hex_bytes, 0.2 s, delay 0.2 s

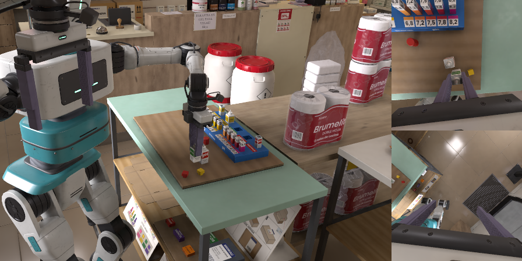R -258 330 720, 0 100 0, -49 0 -87, 128. L 23 704 1224, 0 100 -1, 50 -1 -87, 29. Base. Camera 788, 1 45 89, 100 -3 0

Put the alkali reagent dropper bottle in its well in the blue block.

8008008008008008000009767516797E980681DD7E800800800
